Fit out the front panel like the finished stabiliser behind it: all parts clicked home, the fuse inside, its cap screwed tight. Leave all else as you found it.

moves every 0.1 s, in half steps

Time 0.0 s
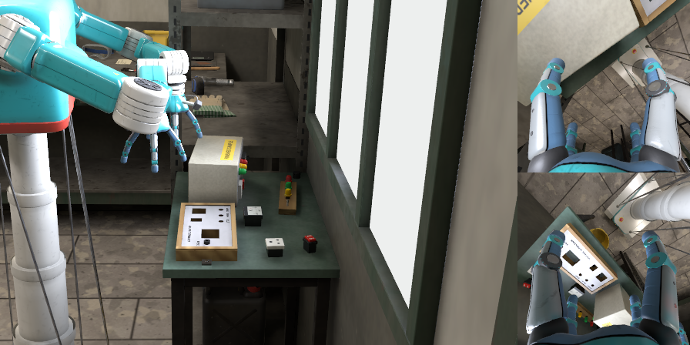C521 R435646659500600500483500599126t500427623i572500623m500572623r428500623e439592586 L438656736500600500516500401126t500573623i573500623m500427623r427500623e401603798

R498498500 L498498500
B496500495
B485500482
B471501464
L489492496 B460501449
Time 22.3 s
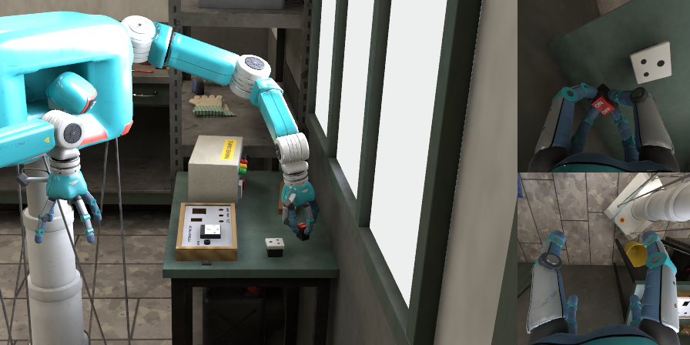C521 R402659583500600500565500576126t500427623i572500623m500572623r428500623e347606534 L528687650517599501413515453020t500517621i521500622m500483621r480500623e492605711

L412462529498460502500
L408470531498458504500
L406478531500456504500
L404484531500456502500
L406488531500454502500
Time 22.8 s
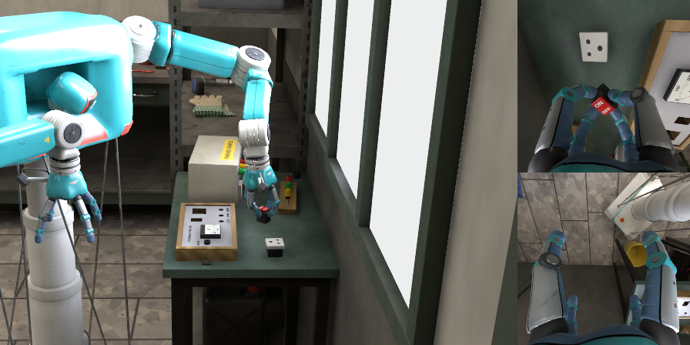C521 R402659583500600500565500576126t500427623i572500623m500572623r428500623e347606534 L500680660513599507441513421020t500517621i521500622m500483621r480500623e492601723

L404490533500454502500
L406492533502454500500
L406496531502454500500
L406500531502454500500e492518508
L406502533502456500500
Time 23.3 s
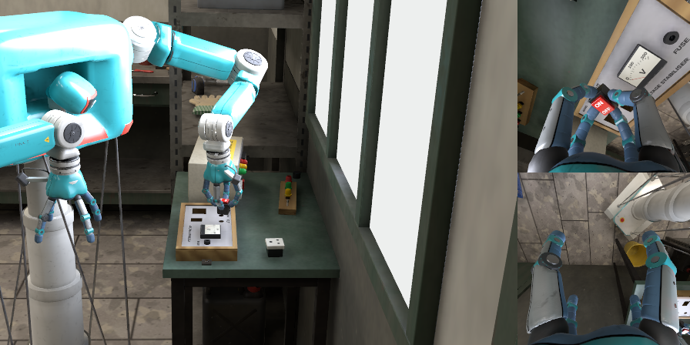C521 R402659583500600500565500576126t500427623i572500623m500572623r428500623e347606534 L474679669509599513480514403020t500517621i521500622m500483620r480500623e490605728

L412506533502458498500
L424510529502462498500
L446512521502472500500
L468512512502484500500
L486506506
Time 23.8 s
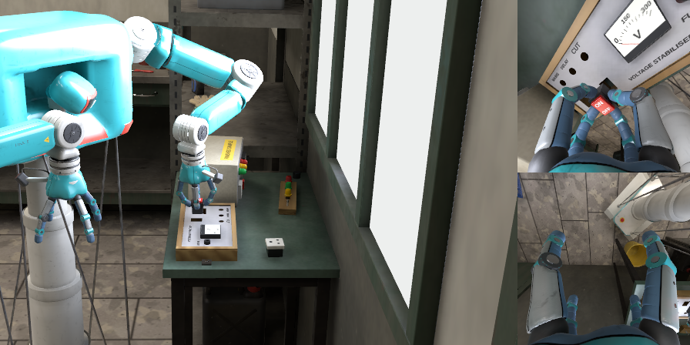C521 R402659583500600500565500576126t500427623i572500623m500572623r428500623e347606534 L459682675506598517505516401020t500517621i521500622m500483620r480500623e487613730

L496500502500498500500
hold
L500498502
hold
Lm500523487r530500481
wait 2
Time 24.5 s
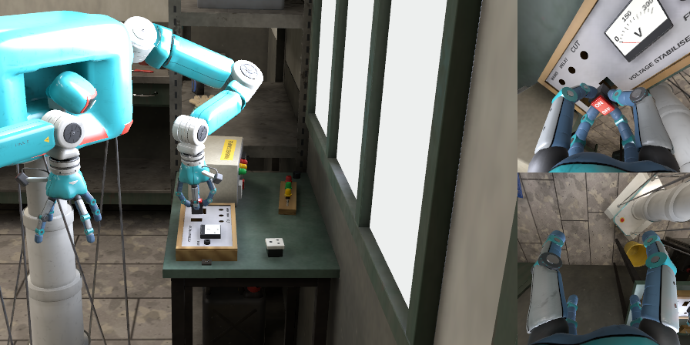C521 R402659583500600500565500576126t500427623i572500623m500572623r428500623e347606534 L459682675506598516506516401020t500517621i521500622m500483621r480500623e487613730

L498510500494502500500
L498520500488502500500
L498522502490502500500
L498522504
L498520502
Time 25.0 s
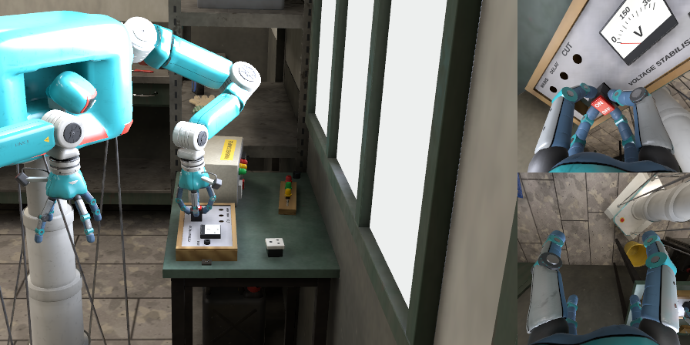C521 R402659583500600500565500576126t500427623i572500623m500572623r428500623e347606534 L459687675506599510504510401020t500517621i521500622m500483621r480500623e485615733

L498518500
L500510500
hold
hold
L500504500t500481488i466500477m500527482r534500476
L500508500t500482489i469500480m500525484r531500479
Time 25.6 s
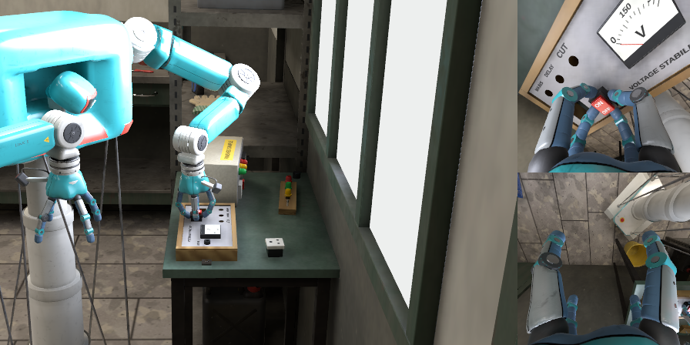C521 R402659583500600500565500576126t500427623i572500623m500572623r428500623e347606534 L459691675506599510504510401020t500517621i521500622m500483621r480500623e484616732

Lt500494497i488500495m500509496r512500495
Lt500501500i501500500m500499500r499500500
L498496502t500502500i502500500m500498500r498500500
L498492502t500503500i503500500m500497500r497500500
L500476500t500503500i503500500m500497500r497500500
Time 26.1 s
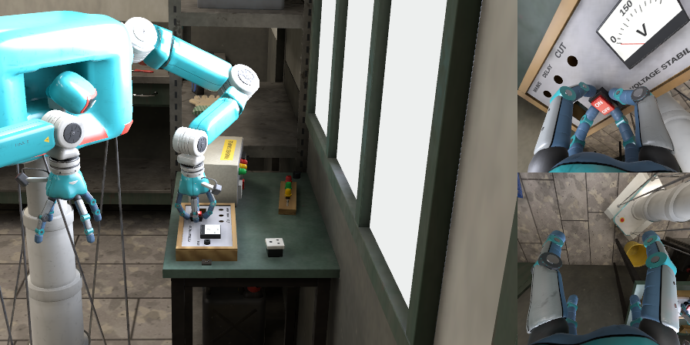C521 R402659583500600500565500576126t500427623i572500623m500572623r428500623e347606534 L459691675506599510504510401025t500519621i524500623m500481621r477500623e484617733

L500464500t500498500i493500498m500504499r508500497
L498472502498500502500t500485493i475500488m500521489r526500487
L500488502496500502500t500475485i462500474m500535476r538500473
L500496502494500504500t500500503i500500503m500499504r500500503
L500500502494500504500t500507507i509500508m500491508r491500508
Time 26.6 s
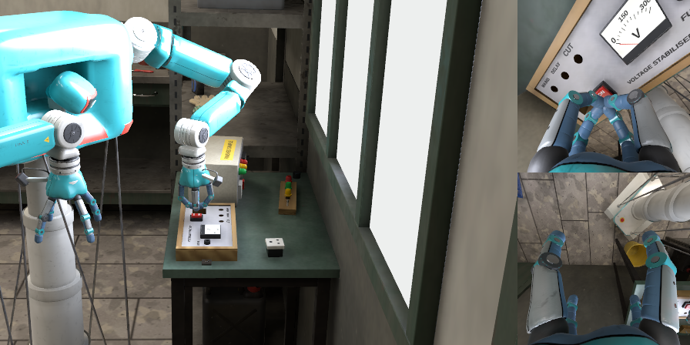C521 R402659583500600500565500576126t500427623i572500623m500572623r428500623e347606534 L459686675504600507504507400001t500508617i507500616m500494615r495500615e485613735

L498500502494500502500i508500508m500492508
L500500500494500502500t500500502i501500503m500499503r498500503
L500500500494500502500t500492496i489500494m500511494r510500495
L500500502496498502500t500480488i472500481m500528481r527500482
L500500502496500504500t500497499i495500498m500505498r504500499
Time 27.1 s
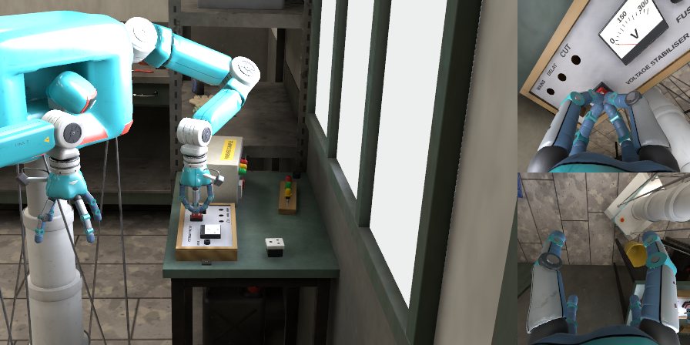C521 R402659583500600500565500576126t500427623i572500623m500572623r428500623e347606534 L459687675502600502504502400001t500508620i506500619m500493619r494500619e485612738

L500500502496500504500t500499500i497500499m500504499r503500499
L498502502496500502500t500503502i502500502m500498502r497500502
L498506502t500503502i503500502m500497502r497500502
L498514500t500501500i500500501m500501500r500500501
L498520500t500499500i499500500r501500500
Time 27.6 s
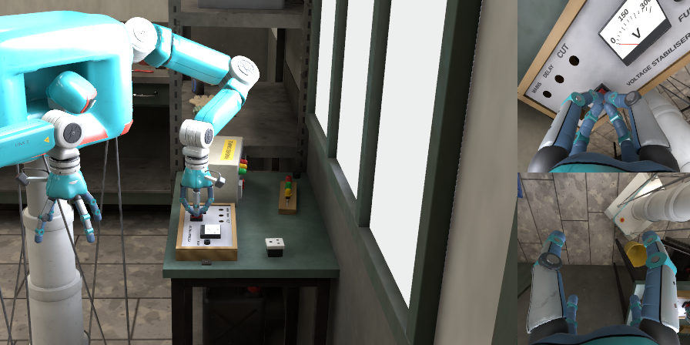C521 R402659583500600500565500576126t500427623i572500623m500572623r428500623e347606534 L459688675500600500504500400006t500511622i509500621m500491621r491500621e484612739

L500524502t500501501i503500502m500497502r497500502
L500532502i504500503
L500532502i505500503m500495503r495500503
Li506500504m500495504r495500504
Lt500503502m500494504r494500504
Li507500505m500493505r493500505
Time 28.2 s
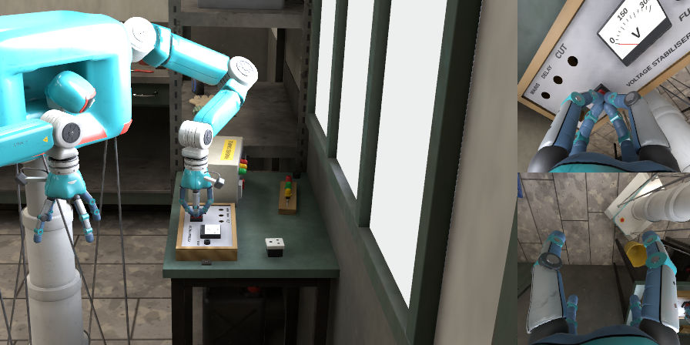C521 R401659583500600500565500576126t500427623i572500623m500572623r428500623e347606534 L459689675500600499504499400005t500510622i509500621m500491621r491500621e484613739

L500528502t500504502i508500505
L500508502m500492505r492500505
L502486500502498500500t500509502i514500505m500486505r486500505
L514470494500486500500t500515501i525500504m500475504r475500504
L526460484498472500500t500520500i527500500m500474500r473500500e512476494
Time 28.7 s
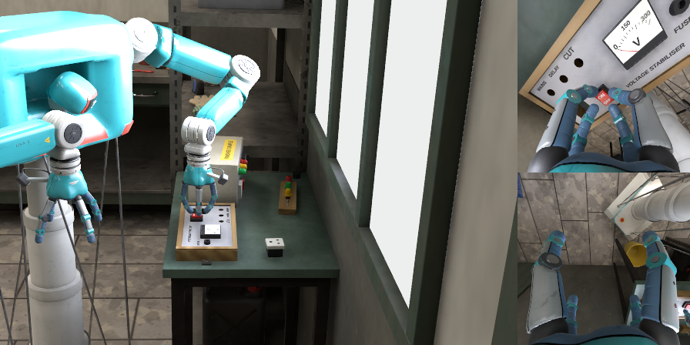C521 R402659583500600500565500576126t500427623i572500623m500572623r428500623e347606534 L461686674500600500509500400024t500518624i520500625m500480625r480500625e484611739

L546466471500458500500i516500498m500484498r484500498
L562476463500444500500t500509499i506500498m500494498r494500498
L568484459500436500500i500500498
L570488459500436500500i499500499m500501499r501500499
L568492459500436498500
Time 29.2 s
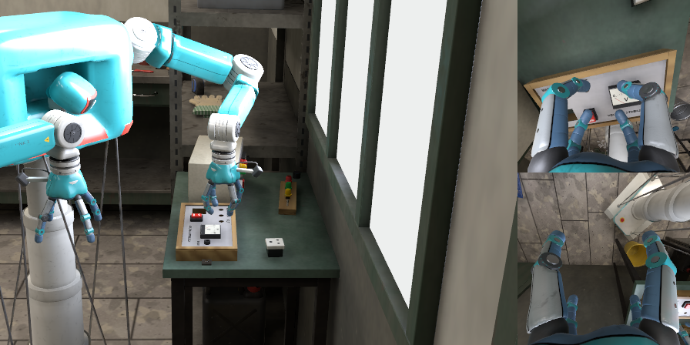C521 R402659583500600500565500576126t500427623i572500623m500572623r428500623e347606534 L477680664499600500557500418054t500534623i534500623m500466624r466500624e487610734

L568494459500436498500
L568496457500436500500
L570498459500436500500
L568500459500436498500
L566502459500436498500
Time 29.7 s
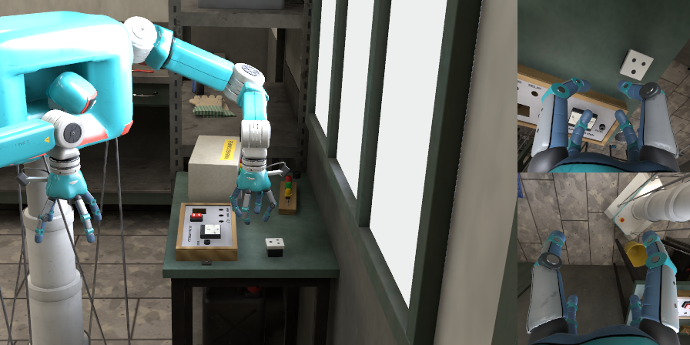C521 R402659583500600500565500576126t500427623i572500623m500572623r428500623e347606534 L496680652499600500594501467054t500534623i534500623m500466623r466500623e488613723

L564504463500440498500
L558506467500448498500
L540506476500462498500
L524506486498476498500
L510502494
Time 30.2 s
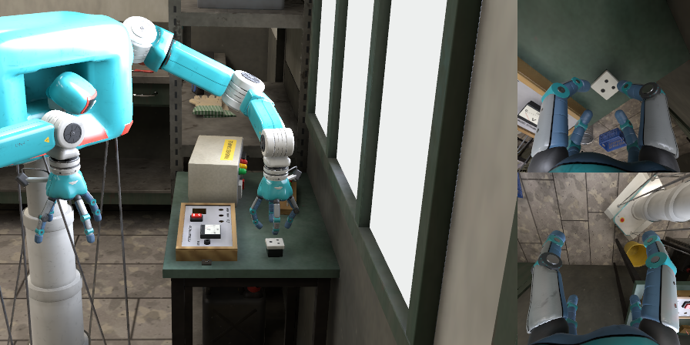C521 R402659583500600500565500576126t500427623i572500623m500572623r428500623e347606534 L510682644500600500599500510054t500534623i534500623m500466623r466500623e488616712

L502498500500498500500
hold
hold
hold
L502524500
L506548498
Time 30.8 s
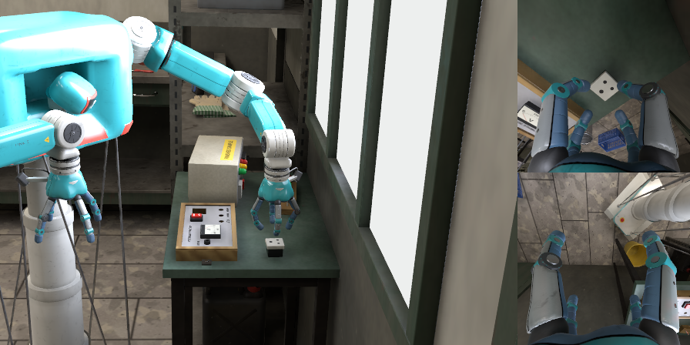C521 R402659583500600500565500576126t500427623i572500623m500572623r428500623e347606534 L510685644500600500599500510054t500534623i534500623m500466623r466500623e488617711

L504552498
L500542500t500495500i496500500m500504500r504500500
L498524502i495500500m500505500r505500500
Lt500494500
Lt500495500i495500500m500505500r505500500
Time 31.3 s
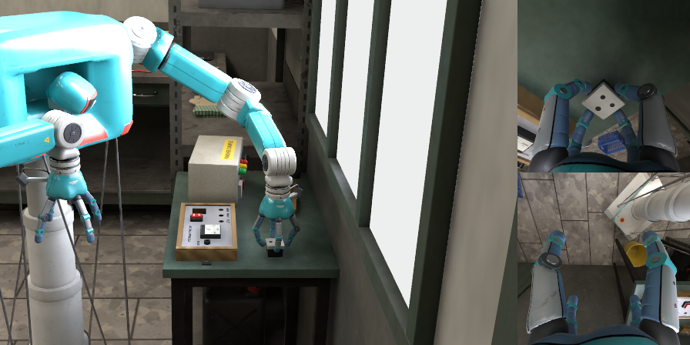C521 R402659583500600500565500576126t500427623i572500623m500572623r428500623e347606534 L511694644500600500599500510046t500530623i531500623m500470623r469500623e485621709

Lt500495500i495500500m500505500r505500500
Li495500500m500505500r505500500
Lt500492497i489500496m500511496r511500496
Lt500484492i478500490m500523489r522500490
L498494500500502500500t500480490i474500486m500528486r527500486
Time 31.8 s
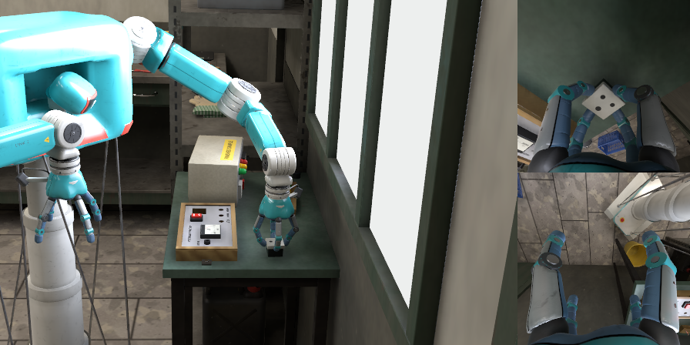C521 R402659583500600500565500576126t500427623i572500623m500572623r428500623e347606534 L511694644500600500599500510038t500525623i526500623m500473623r474500623e485621709

L494476504500506500500t500487495i483500493m500518493r517500493
L490456508500516500500t500487495i483500493m500519492r518500493
L478452520500538500500t500484493i479500490m500523489r522500490
L464458530500562500500t500485494i481500492m500521491r520500491
L456468539500574500500t500486494m500520491
